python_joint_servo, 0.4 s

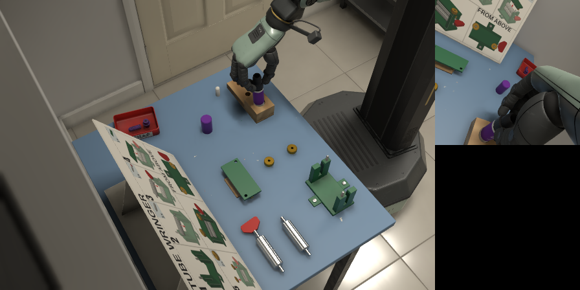R joints -20 3 110 -12 -83 22, 550 148 126, -8 2 -100, 99 -7 -8, 19, tips 20 34 149, 30 71 149, 8 73 149, -13 52 67. Torso joints 832. Base. Camera 900 868 1036, -17 -53 -83, -93 37 -4
arm.servo_j([-0.347, 0.056, 1.928, -0.207, -1.456, 0.388])
arm.gripper.move(0.019)
arm.move_thumb(0.020, 0.034, 0.149)
arm.move_index(0.030, 0.071, 0.149)
arm.move_middle(0.008, 0.073, 0.149)
arm.move_ring(-0.013, 0.052, 0.067)
torso.move(0.832)
base.move(0.000, 0.000, 0.000)

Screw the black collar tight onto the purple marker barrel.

arm.servo_j([-0.474, 0.122, 1.844, -0.519, -1.678, 1.019])
arm.gripper.move(0.004)
arm.move_thumb(0.022, 0.058, 0.141)
arm.move_index(0.029, 0.061, 0.145)
arm.move_middle(0.008, 0.064, 0.145)
